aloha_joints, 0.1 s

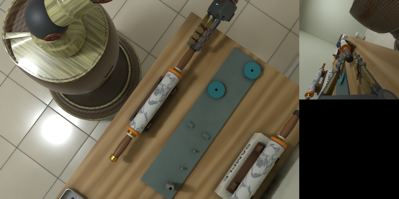R joints -53 53 28 69 -36 103 42, 423 255 65, -2 -98 -20, -50 19 -84, 27. Torso joints 245. Base. Camera 467 -99 1352, -6 7 -100, 83 56 -1
[-0.922, 0.921, 0.480, 1.197, -0.631, 1.806, 0.726, 0.21, 0.245, 0.000, 0.000, 0.000]

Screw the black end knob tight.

[-0.917, 0.914, 0.496, 1.180, -0.620, 1.809, 0.994, 0.15, 0.245, 0.000, 0.000, 0.000]
